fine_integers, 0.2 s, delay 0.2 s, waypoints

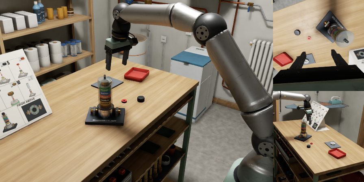R 688 -69 215, 17 -3 -99, 19 98 0, 80. Camera 14 778 651, 49 -74 -46, -82 -57 3
68755,-6867,21518,2779,29576,-201,8020

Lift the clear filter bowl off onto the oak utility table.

68289,-2952,24007,4124,28965,-494,8020
